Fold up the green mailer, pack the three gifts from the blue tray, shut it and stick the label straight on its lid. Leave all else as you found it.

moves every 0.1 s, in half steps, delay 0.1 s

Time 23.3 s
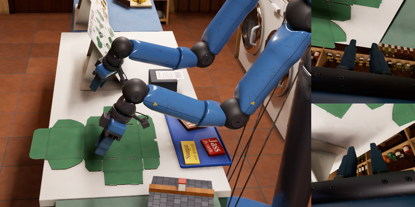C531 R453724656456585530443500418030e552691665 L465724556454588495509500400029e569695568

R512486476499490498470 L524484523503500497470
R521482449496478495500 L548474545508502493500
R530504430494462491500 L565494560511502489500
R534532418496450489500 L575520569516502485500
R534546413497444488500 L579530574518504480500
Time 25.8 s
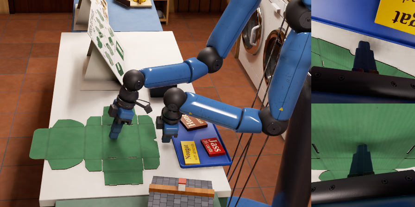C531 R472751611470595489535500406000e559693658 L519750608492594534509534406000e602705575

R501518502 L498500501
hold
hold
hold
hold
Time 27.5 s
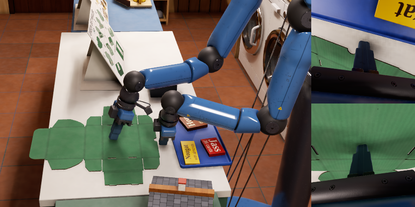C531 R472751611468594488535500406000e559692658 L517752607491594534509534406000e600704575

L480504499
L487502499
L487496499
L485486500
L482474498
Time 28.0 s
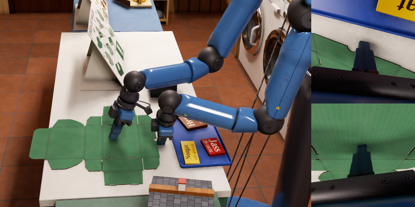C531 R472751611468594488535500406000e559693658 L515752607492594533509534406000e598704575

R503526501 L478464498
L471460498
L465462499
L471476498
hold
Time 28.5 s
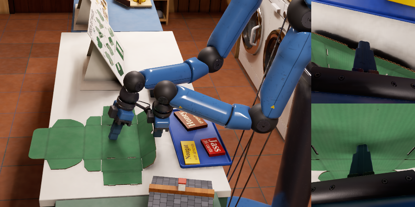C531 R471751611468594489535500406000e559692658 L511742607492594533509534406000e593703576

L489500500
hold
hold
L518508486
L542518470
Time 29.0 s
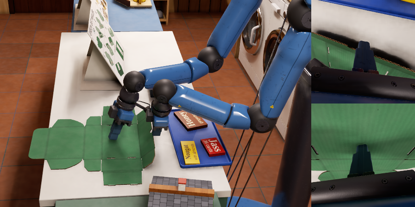C531 R471751611468594488535500406000e559692658 L511742606492594534509534406000e592703576

L538542455502504495500
L518558448502506488500
L492540464
L473508487
L471482497
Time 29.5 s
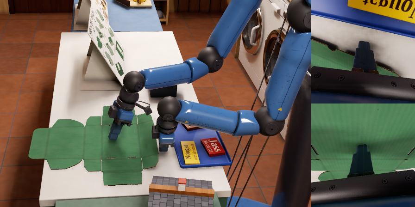C531 R471751611468594489535500406000e559693658 L516751596497594535508535407000e598704574

L473466498
L462460498
L455464496
L453476495
L454486497
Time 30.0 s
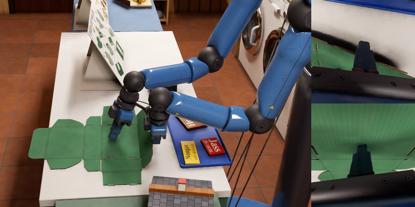C531 R471751611468594488535500406000e559692658 L509742595497594534508535406000e590702574

L455492496
L457496495501498502500
L462500496501494514500
L462502496505490528500
L462502496508488527500
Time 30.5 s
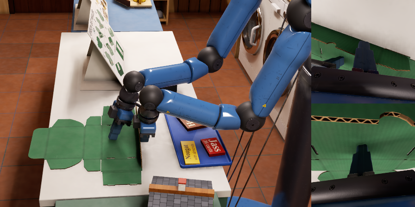C531 R471751611468594488535500406000e559692658 L499740595490593535508536407000e582701574

L459504495510490520500
L455516496507496512500
L455522496
L469516497
L489502500
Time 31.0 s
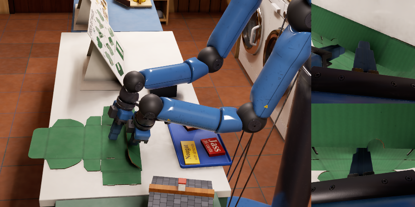C531 R471751611468594488535500406000e559692658 L490743594477589540508543410000e583701573

L520490503495500498500
L551484504489502494500
L566502498487502494500
L565522485487500499500
L551528465489498504500
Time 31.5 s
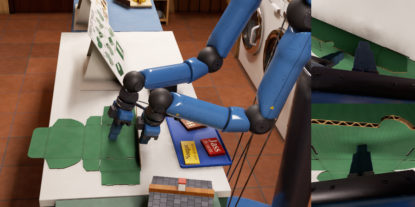C531 R471751611468594488535500406000e559692658 L501742593478592533508535407000e590703574

L533528448490496508500
L518522432490496506500
L504512428491498504500
L480506443495500498500
L458500465500502494500
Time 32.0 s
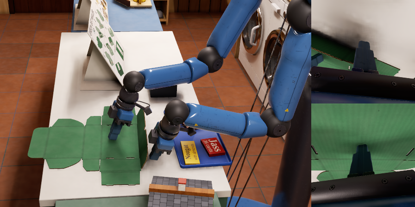C531 R471751611468594488535500406000e559692658 L508747577473593524509527404000e602705573

L448492482500504489500
L445488496500504489500
L446486515500502494500
L451484528501500497500
L460486541506500500500
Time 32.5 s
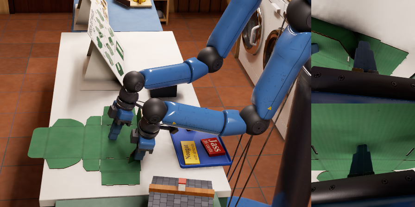C531 R471751611468594488535500406000e559692658 L494744576480595524508526404000e585701570

L472490554511500500500
L488496561515500500500
L500502560519500503500
L519510555518500502500
L530514544513500501500
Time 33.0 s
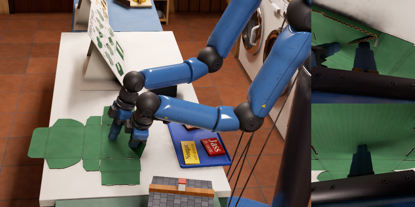C531 R471751611468594488535500406000e559692658 L491743591479591536508538408000e581700572

L520512524
L505506507504500499500
hold
hold
hold
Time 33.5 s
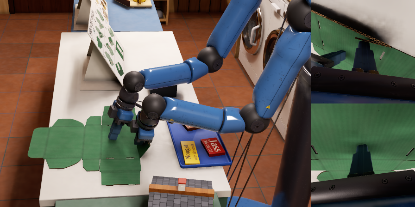C531 R471751611468594488535500406000e559692658 L495744596479589541508543410000e586702573

hold
hold
L497504499
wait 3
L477496464489500500500
L458490426478500498500
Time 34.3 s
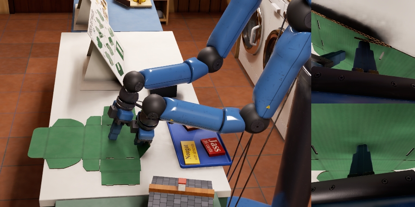C531 R471751611468594488535500406000e559692658 L495744596479589541508543410000e586702573

L462494410475500497500
L474506403473500496500
L483512402475500497500
L484514401479500495500
L487516402481500495500
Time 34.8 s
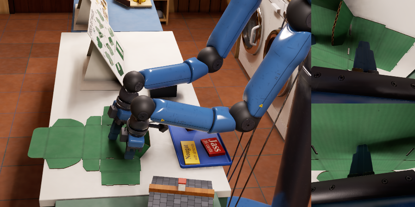C531 R471751611468594488535500406000e559692658 L487744571481596520508521403000e576698569

L486518404481500495500
L488534416483500496500
L490544431488500496500
L493532462
L496510489
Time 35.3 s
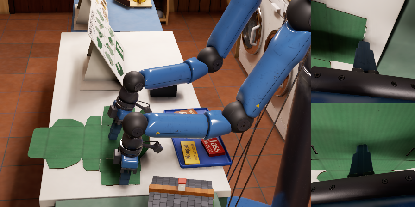C531 R471751611468594488535500406000e559692658 L485751547486599505509506401000e570695564

hold
L498502501
L496504501
L490506506498502501500
L485506512
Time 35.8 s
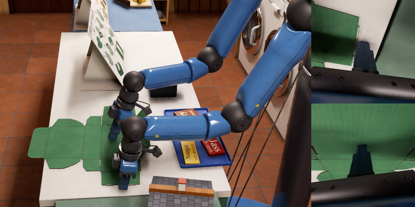C531 R471751611468594488535500406000e559692658 L484753546486599504509505401000e570695563

L486506514500502500500
L491504514500502500500
L494496511
L494484511
L493470516
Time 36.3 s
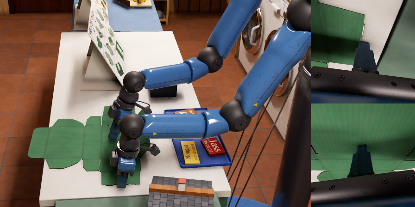C531 R471751611468594489535501406000e559693658 L483752548486599502507503400000e569694564

L494464522
L494464528
L492466533
L491472538
L489476539
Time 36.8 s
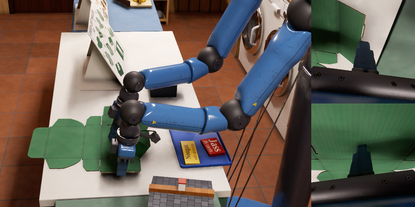C531 R471751611468594489535501406000e559692658 L482742552486599502507503400000e568694566

L476478520
L456482498500500500500
L441498493
L437512497498500501500
L434520500496500501500
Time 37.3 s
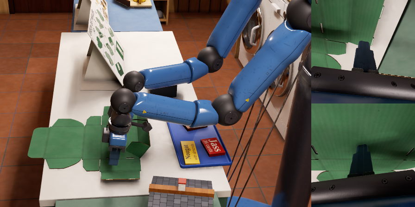C531 R471751611468594488535500406000e559693658 L474737556486599502507503400000e560690566

L435524504
L446534511
L460544518
L474554526503500501500
L484554526504500500500
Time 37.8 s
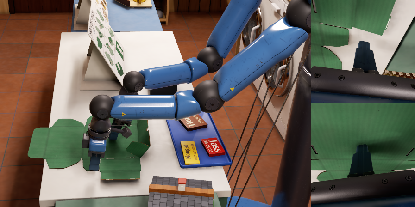C531 R471751611468594488535500406000e559692658 L459746559486599501507501400000e545677567

L491536516504498500500
hold
hold
hold
L497506503500502500500
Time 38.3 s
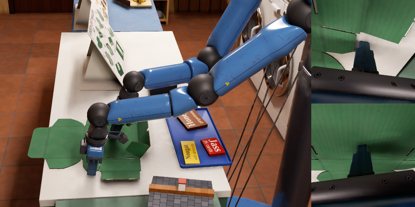C531 R471751611468594488535500406000e559692658 L458752562486599503508504400000e543675567

L496508510
L496506512502502499500
L497504514
L496496512
L496482510
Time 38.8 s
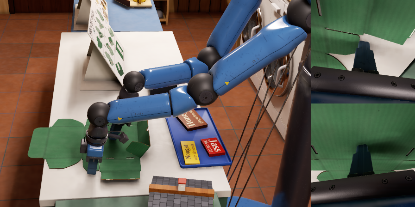C531 R471751611468594488535500406000e559692658 L458753564486599503506504400000e543674568

L497472514
L496470517
L496470523
L495474521
L497492497
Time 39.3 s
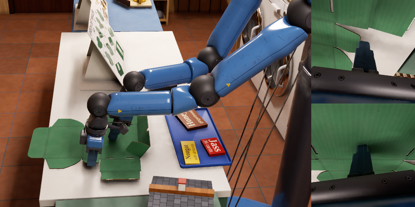C531 R471751611468594489535501406000e559692658 L458745567486599503506504400000e544676570

L498512468500500500500
L498542467496500500500
L500562483494500500500
L500542504494500500500
L497510519
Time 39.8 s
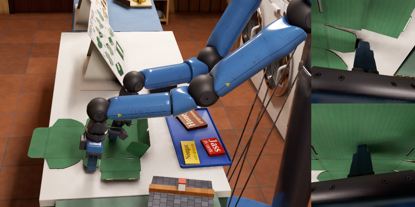C531 R471751611468594488535500406000e559692658 L458751563486599501506501400000e543675568

L495484521
L495470521
L495466532502500499500
L495466543
L493474554
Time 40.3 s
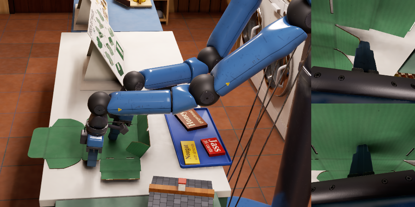C531 R471751611468594489535501406000e559692658 L457746568486599499507500400000e544676571

L493486559
L493494552512500502500
L492500544523500504500
L494506539526500505500
L494512539524500506500
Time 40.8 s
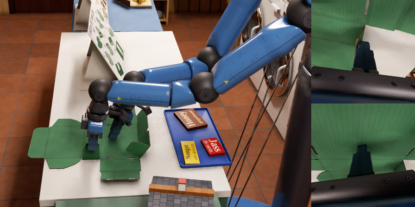C531 R471751611468594488535500406000e559692658 L456741582484598507506508401000e545677575

L496522538523500504500
L497532536522500502500
L496538527522500502500
L496536517518500502500
L497524508511500500500
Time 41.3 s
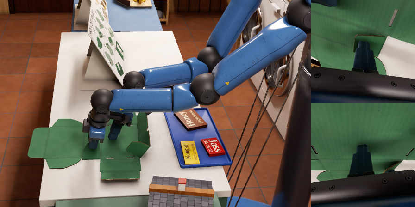C531 R471751611468594488535500406000e559692658 L456747592480594528506530405000e545678574

L497506499502500499500
L498474479486500497500
L500450457473502496500
L503452443471510497500
L508466439474518495500
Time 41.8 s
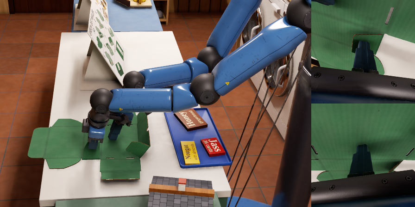C531 R471751611468594488535500406000e559692658 L456744588482596523506524403000e546678574

L510474442480526493500
L511480451486530493500
L505490470492520497500
L500498489497506499500
hold
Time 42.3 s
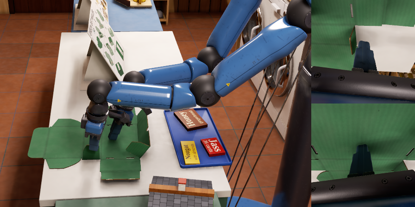C531 R471751611468594488535500406000e559692658 L459736575488599510485508401000e545677571

hold
hold
R503490503500504496500
R503456507499508496500 L499502503
R507436523494516496500 L517496517496502506500
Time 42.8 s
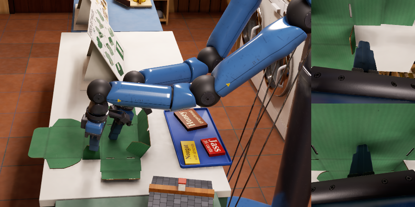C531 R472751612470595489534500406000e559693658 L459737574489599510485508401000e545677571

R525444546489522494500 L540490531494502513500
R537454561486526493500 L547492542493502516500
R541462566486528491500 L541498544491504516500
R547474563488522492500 L528510549493504514500
R553486559489514494500 L516522552494502511500
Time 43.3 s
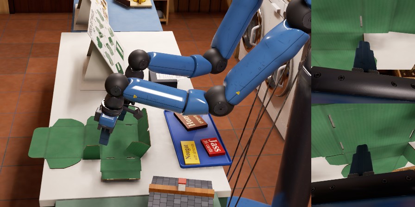C531 R478736624472595485513489402000e565697665 L468735583478597505483501402000e559689576

R558496554490506496500 L512526553493500509500
R564500552490502497500 L513528555493500509500
R568500553490500497500 L513528555497502508500
R567504551492500497500 L510532552502502506500
R559520546493500498500 L502538549508502503500
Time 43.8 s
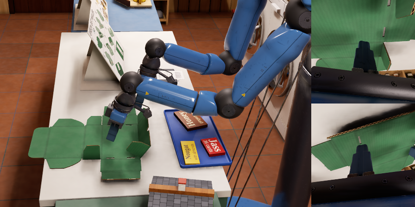C531 R495734639474594477506478403000e583703676 L471742598469595500482494402000e568694582

R548538539495500498500 L497540542512502502500
R528560528 L496534527509502501500
R510570515 L498528512
R503546507500500500500 L501524502502500499500
R501514502 L502526499
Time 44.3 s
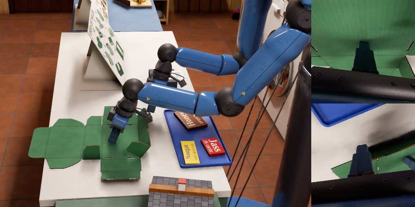C531 R506747648476593474506474404000e597705680 L471751607468594506480499402000e568694584

L502528499
hold
hold
hold
hold
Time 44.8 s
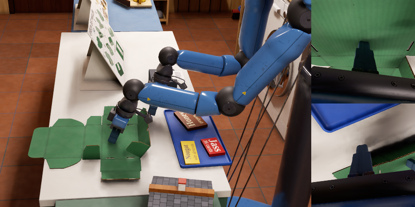C531 R506748648475593473506474404000e597705680 L471751607467594506481500402000e567693584

R494502500
R492504501
R492504501
hold
hold
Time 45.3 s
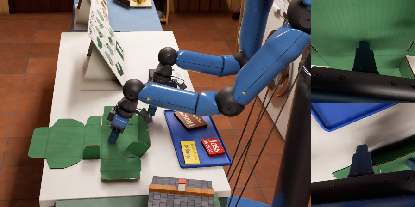C531 R506748649475593473506474404000e597705680 L471751607467594506481500402000e567693584

R474502504499500498500
R453502506500498494500
R446494504501498491500
R449484503500498489500
R452480493501498491500
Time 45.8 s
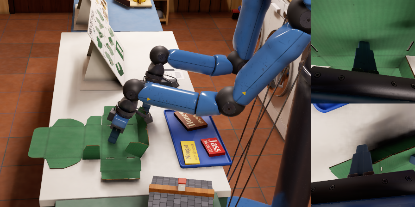C531 R498748649479594473506474404000e588704679 L471751607467594506481500402000e567693584

R454480482502498493500
R460482469
R465486460497500499500
R475490452491500499500
R483494446487500499500
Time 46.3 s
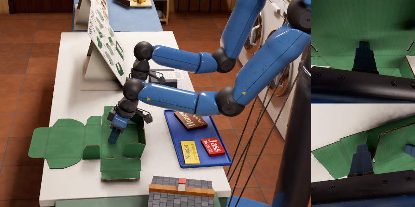C531 R488742643485595473506473404000e573701675 L471751607467594506481500402000e567693584

R496502446483500500500
R509508447483500500500
R523514454485500500500
R527518466488500498500
R519514482493500498500
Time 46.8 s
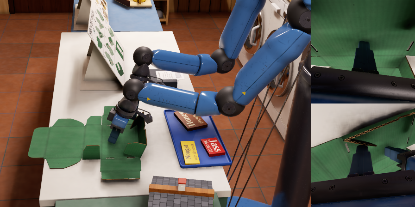C531 R489743629485590460506460408000e574701674 L471751607467594506481500402000e567693584

R499504498
R476496527508500499500
R456490552517500500500
R444494559522500500500
R439504558524500501500
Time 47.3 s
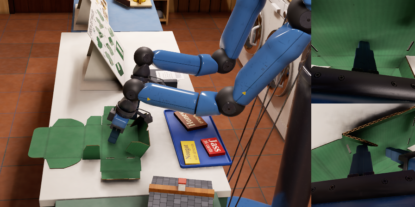C531 R488742632485592463506463407000e572701674 L471751607467594506481500402000e567693584

R437510557524500501500
R435514554523500499500
R434516550521500498500
R432518546518500497500
R433520542518500497500
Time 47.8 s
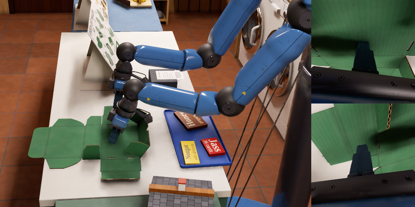C531 R471744648485597483506484401000e557695673 L471751607467594506481500402000e567693584

R430522534516500498500
R430530519511500500500
R435534504
R461522498
R486508497
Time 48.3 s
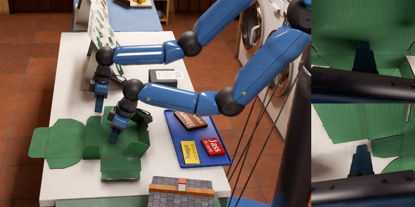C531 R453751655486599495506495400000e538682671 L471751607467594506481500402000e567693584

hold
hold
R496504500
hold
R496506500
R496506500
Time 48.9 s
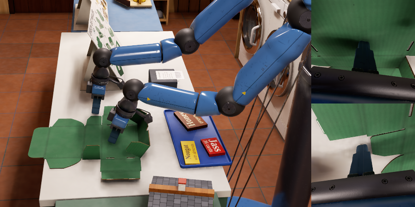C531 R452752655486599495506495400000e537680671 L471751607467594506481500402000e567693584

hold
R496504500
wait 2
R495508493501500497500
R495510487
R494506485
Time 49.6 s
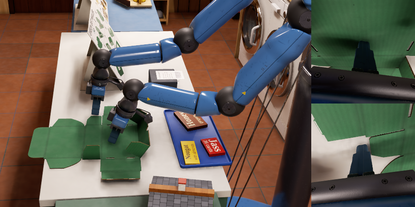C531 R452753654487599495506496400000e536680670 L471751607467594506481500402000e567693584

R496504484
R496494491
R497482488
R497474486
R497470482
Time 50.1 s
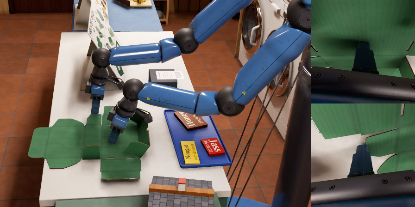C531 R452750652487599496506497400000e536679669 L471751607467594506481499402000e567693584

R497472475
R497476477
R495492504
R494514533
R494544533504500500500
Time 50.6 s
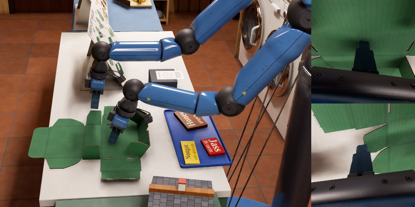C531 R452743651487599495506496400000e537680668 L471751607467594506481500402000e567693584

R496564517509500501500
R496544495
R497510482
R497484477
R497470477
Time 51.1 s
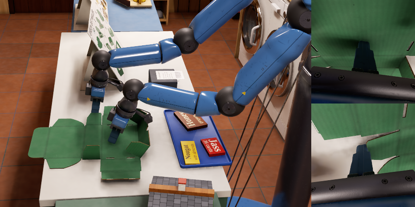C531 R452751652486599499506500400000e536679668 L471751607467594506481500402000e567693584

R498466467
R500466457
R500476446
R501488442497500499500
R498494447487500501500
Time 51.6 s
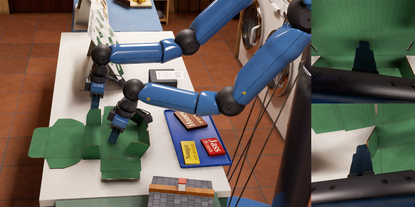C531 R452742641486599499507500400000e537679664 L471751607467594506481499402000e567693584

R498500456477500501500
R497508460475500501500
R497512460477500501500
R497522460477500501500
R499532464477500501500
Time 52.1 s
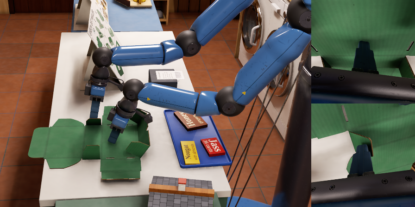C531 R453742629485597480507481402000e538679663 L471751607467594506481500402000e567693584

R499540475478500498500
R498540484481500497500
R496526491
R496506500500500500500
R495474521513500501500
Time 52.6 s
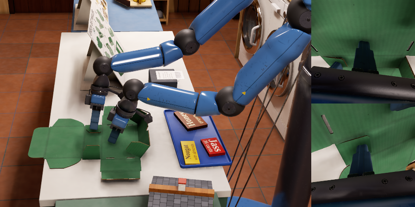C531 R453750624485593466506467406000e537678664 L471751607467594506481500402000e567693584

R494452543526498500500
R494454556529490497500
R496466562526482496500
R500474560520474496500
R503482551516470496500
